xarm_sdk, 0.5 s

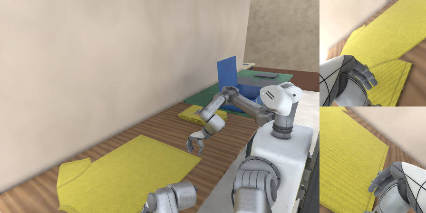R 467 -88 54, 0 0 -100, 100 0 0, 40, tips 14 23 134, 25 79 135, 6 79 135, -11 79 131. L 336 394 54, 0 0 -100, -100 0 0, 39, tips 14 -23 134, 25 -79 135, 6 -79 135, -11 -79 131. Base. Camera -41 820 741, 60 -71 -36, -77 -64 -2
right.set_servo_cartesian([466.9, -87.6, 54.4, -179.8, 0.1, 89.9])
right.set_gripper_position(324)
right.move_thumb(14.1, 22.9, 133.7)
right.move_index(24.6, 78.7, 135.1)
right.move_middle(6.4, 78.6, 135.2)
right.move_ring(-11.2, 79.3, 131.4)
left.set_servo_cartesian([336.3, 393.7, 54.1, 179.8, -0.1, -90.0])
left.set_gripper_position(323)
left.move_thumb(14.1, -23.2, 133.7)
left.move_index(24.7, -78.7, 135.1)
left.move_middle(6.4, -79.0, 135.2)
left.move_ring(-11.1, -79.4, 131.3)
base.move(0.0, 0.0, 0.0)

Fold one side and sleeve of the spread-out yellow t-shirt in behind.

right.set_servo_cartesian([466.7, -86.2, 53.6, -180.0, -0.1, 90.0])
right.set_gripper_position(327)
right.move_thumb(13.5, 22.9, 133.7)
right.move_index(24.6, 78.8, 135.1)
right.move_middle(6.4, 77.8, 135.3)
right.move_ring(-11.2, 79.2, 131.4)
left.set_servo_cartesian([335.5, 393.6, 53.6, 179.9, -0.1, -90.0])
left.set_gripper_position(326)
left.move_thumb(13.6, -23.1, 133.7)
left.move_index(24.6, -78.8, 135.1)
left.move_middle(6.4, -79.0, 135.1)
left.move_ring(-11.2, -79.3, 131.3)
